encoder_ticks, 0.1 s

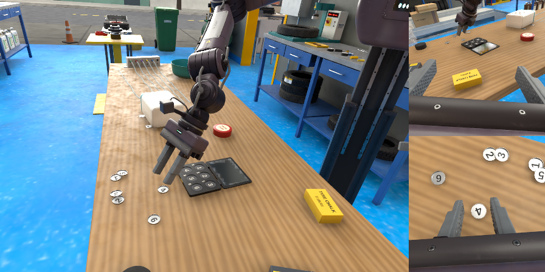R joints 40 62 -66 83 -29 -34 -73, 581 -424 850, 54 -21 -82, -36 -93 0, 36. L joints 17 70 -74 115 6 30 -157, 339 67 960, 28 -95 -13, -94 -25 -21, 110. Torso joints 816. Camera 964 -135 1228, -78 -39 -49, -48 87 7
2499,2748,1302,2988,1716,1661,1212,36,2240,2847,1203,3360,2113,2394,267,110,816

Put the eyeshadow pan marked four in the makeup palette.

2494,2737,1295,2968,1733,1668,1201,36,2240,2847,1203,3360,2113,2393,267,110,816
